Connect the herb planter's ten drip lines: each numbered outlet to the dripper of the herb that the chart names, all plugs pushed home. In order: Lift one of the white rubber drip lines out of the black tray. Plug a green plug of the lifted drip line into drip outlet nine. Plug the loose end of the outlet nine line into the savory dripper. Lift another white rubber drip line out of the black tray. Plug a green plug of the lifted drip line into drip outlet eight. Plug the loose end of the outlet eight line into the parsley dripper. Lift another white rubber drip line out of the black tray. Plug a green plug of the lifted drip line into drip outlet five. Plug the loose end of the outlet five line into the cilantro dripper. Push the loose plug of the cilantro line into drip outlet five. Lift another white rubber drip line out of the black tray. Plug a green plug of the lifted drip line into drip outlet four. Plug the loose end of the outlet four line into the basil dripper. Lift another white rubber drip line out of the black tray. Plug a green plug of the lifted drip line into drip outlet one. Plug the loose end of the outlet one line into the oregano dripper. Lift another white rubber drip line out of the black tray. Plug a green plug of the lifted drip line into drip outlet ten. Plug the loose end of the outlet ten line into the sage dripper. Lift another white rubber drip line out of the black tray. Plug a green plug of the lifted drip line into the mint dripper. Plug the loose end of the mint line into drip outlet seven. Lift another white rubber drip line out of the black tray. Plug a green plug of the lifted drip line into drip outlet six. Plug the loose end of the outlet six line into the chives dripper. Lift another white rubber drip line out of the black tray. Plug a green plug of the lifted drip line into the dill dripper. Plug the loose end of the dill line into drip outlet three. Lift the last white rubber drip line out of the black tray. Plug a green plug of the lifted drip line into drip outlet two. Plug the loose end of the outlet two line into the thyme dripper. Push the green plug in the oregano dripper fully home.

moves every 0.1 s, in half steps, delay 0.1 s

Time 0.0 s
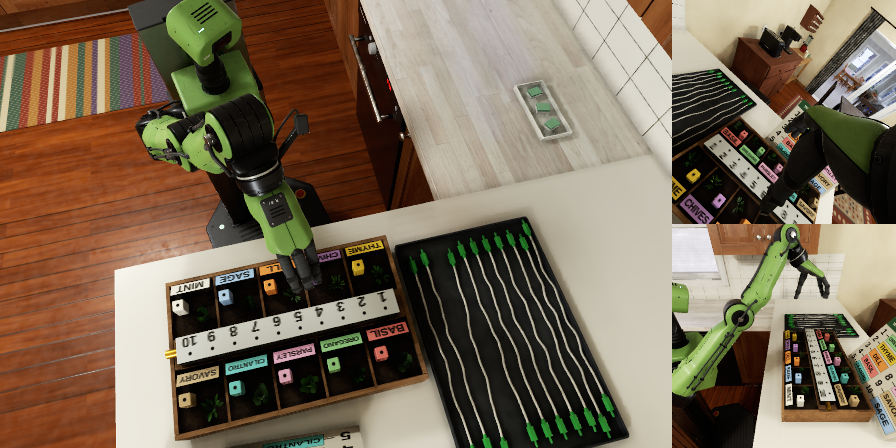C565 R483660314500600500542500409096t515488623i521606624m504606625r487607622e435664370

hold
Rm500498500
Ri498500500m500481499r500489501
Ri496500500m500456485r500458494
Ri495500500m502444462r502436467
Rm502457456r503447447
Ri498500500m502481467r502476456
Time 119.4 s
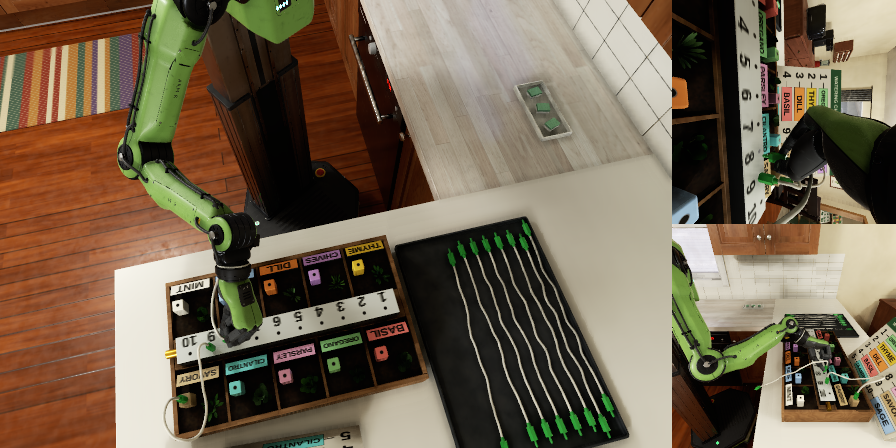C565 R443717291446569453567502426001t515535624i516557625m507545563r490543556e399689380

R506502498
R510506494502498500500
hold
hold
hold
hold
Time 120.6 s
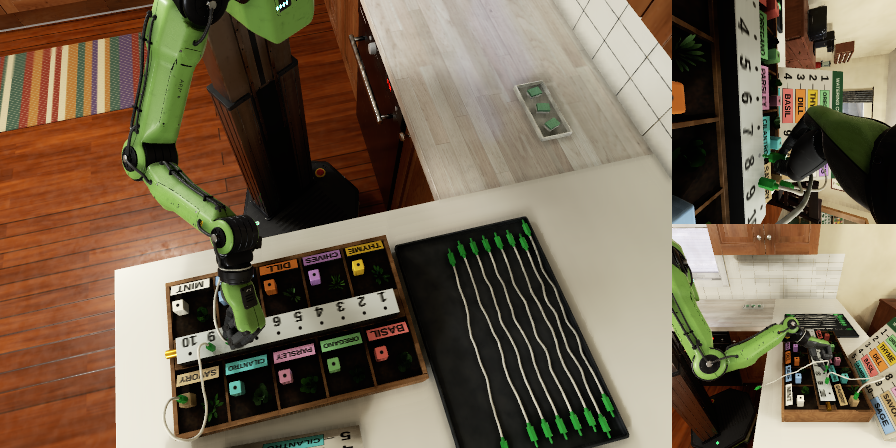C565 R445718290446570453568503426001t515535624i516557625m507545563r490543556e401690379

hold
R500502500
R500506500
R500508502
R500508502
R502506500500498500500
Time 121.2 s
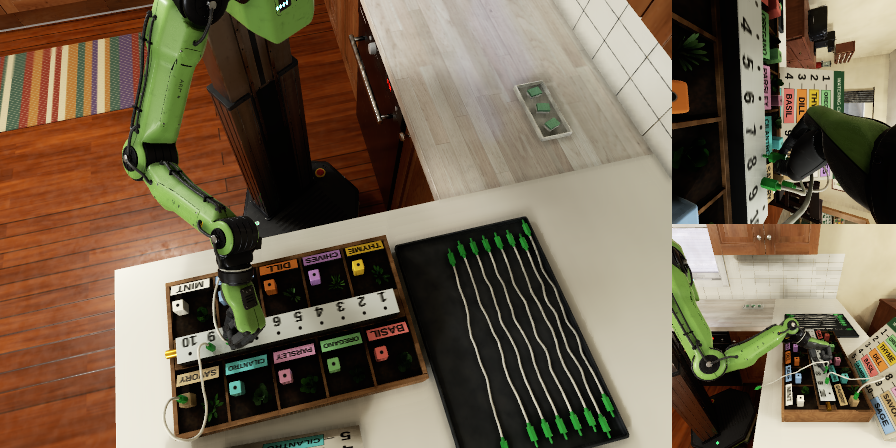C565 R445719290446570453568503426001t515535624i516557625m507545563r490543556e401690380

R502506502500498498500
R502506504500500496500
R500504506500504494500
R500504504502506492500
R500504502504512490500
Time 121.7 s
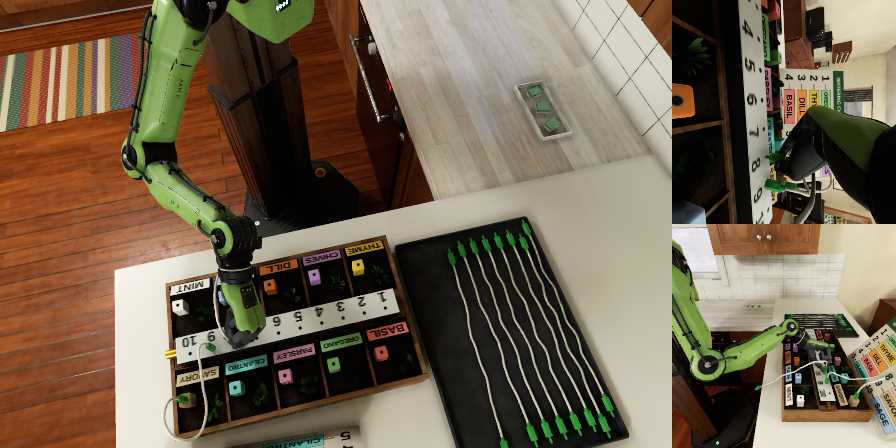C565 R445720291448572454567500425001t515535624i516558625m507545563r490543556e400690381

R500504500504514490500
R500504500504510494500
hold
hold
hold
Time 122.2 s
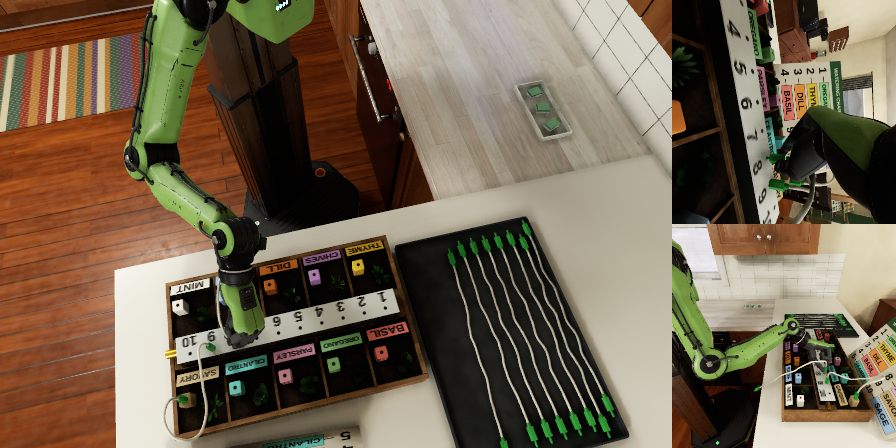C565 R445720291449575458561498421001t514535624i516558625m507545563r490543556e401690380

hold
hold
hold
R498506502t504527489i505474488
Rt505530487i506471485
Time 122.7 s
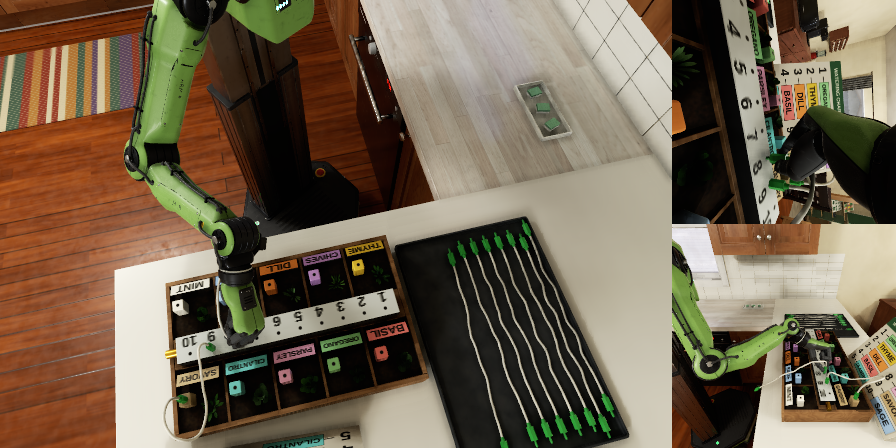C565 R445721291449575458561498421001t514536624i516558625m507545563r490543556e401690380

R496508502i506470485
R496512502
R496518502
R498518502502500500500
R496516502
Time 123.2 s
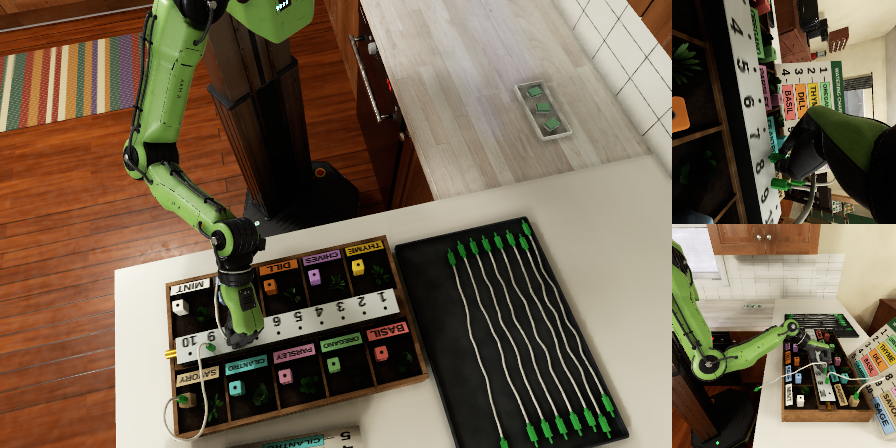C565 R445722291449575458562498421000t514536624i516558626m507545563r490543556e401690380

hold
R496514500
hold
hold
hold
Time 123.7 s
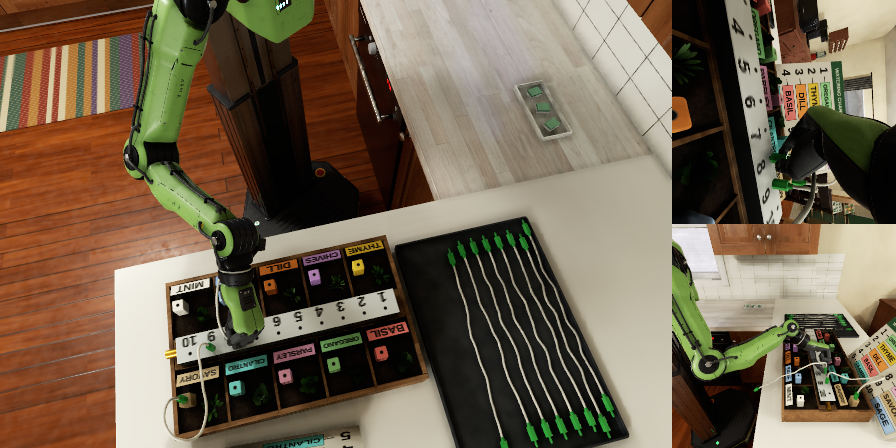C565 R445722291450575458562497422000t513537624i516558626m507545563r490543556e401690380

Rt507529487
hold
hold
hold
hold
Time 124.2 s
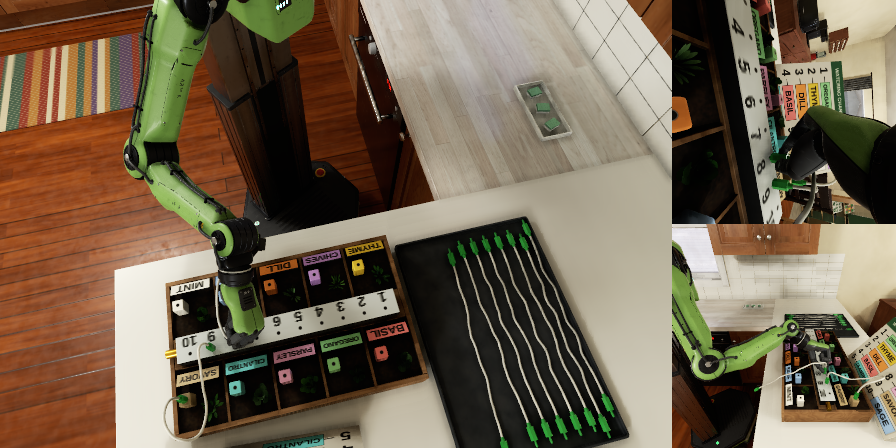C565 R445722291450575458562497421000t514537624i516558626m507545563r490543556e401690380

R496514502
R496518502504500500500
R494524502
R494528502
R494526502
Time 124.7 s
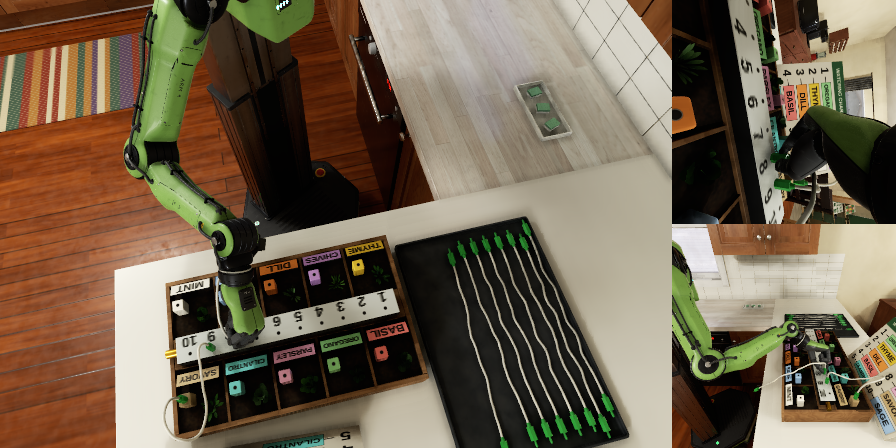C565 R445723291450576458562497422000t513537624i516558626m507545563r490543556e401691381

R492524502
R490524502t506529486
R492524500
R494522500
R498508500
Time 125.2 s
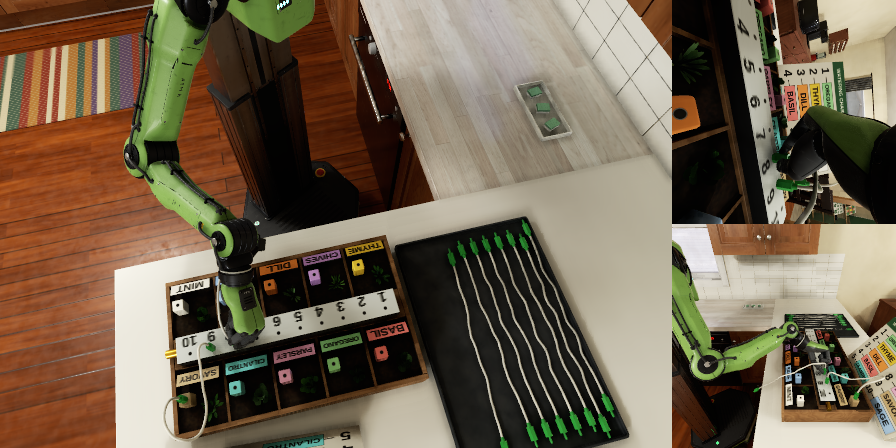C565 R445724292450576458562497422000t512538623i516559626m507545563r490543556e401691381

R500496498502502502500
R500496498
hold
hold
hold
